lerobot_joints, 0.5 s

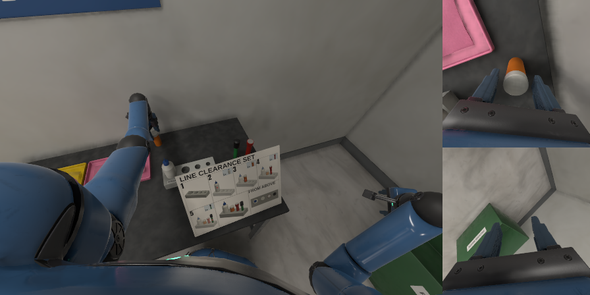R joints 39 11 132 3 -111 52, 434 -487 1050, 45 -30 -84, 89 8 44, 56. L joints 31 56 35 0 -91 -119, 629 546 929, 0 0 -100, 100 3 0, 62. Torso joints 690. Base. Camera 104 18 1610, 60 15 -78, 24 -97 0
{"right_j1.pos": 38.8, "right_j2.pos": 11.3, "right_j3.pos": 132.0, "right_j4.pos": 2.8, "right_j5.pos": -110.9, "right_j6.pos": 52.4, "right_grip.pos": 60, "left_j1.pos": 31.0, "left_j2.pos": 56.0, "left_j3.pos": 35.5, "left_j4.pos": 0.0, "left_j5.pos": -91.2, "left_j6.pos": -119.1, "left_grip.pos": 66, "t1.pos": 690.4, "forward.pos": 0.0, "left.pos": 0.0, "turn_left.pos": 0.0}

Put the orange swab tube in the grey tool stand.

{"right_j1.pos": 38.8, "right_j2.pos": 11.3, "right_j3.pos": 132.0, "right_j4.pos": 2.8, "right_j5.pos": -110.9, "right_j6.pos": 52.4, "right_grip.pos": 60, "left_j1.pos": 31.0, "left_j2.pos": 55.9, "left_j3.pos": 35.5, "left_j4.pos": 0.0, "left_j5.pos": -91.2, "left_j6.pos": -119.1, "left_grip.pos": 40, "t1.pos": 690.4, "forward.pos": 0.0, "left.pos": 0.1, "turn_left.pos": 0.0}
